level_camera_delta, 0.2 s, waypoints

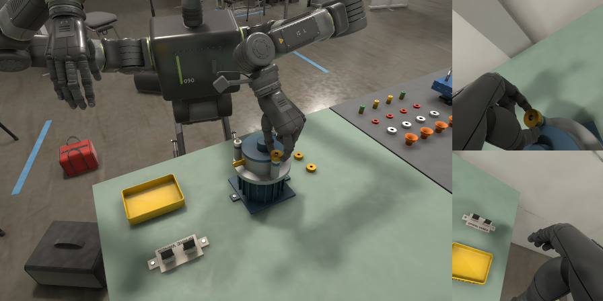R -299 287 559, 0 100 0, 17 0 -99, 96, tips 15 -12 123, 21 106 124, 4 106 125, -13 107 122, -28 104 102. L 95 439 501, -1 100 0, -61 -1 79, 12, tips 13 -28 124, 15 -66 125, 7 -44 63, -10 -41 57, -22 -41 52. Base. Camera 1417, -3 65 76, 100 5 0

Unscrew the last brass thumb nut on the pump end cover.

R499501500t500500500 L499500499500438499488t503489497i502510497m500499499r499499499l500500500 B500500500
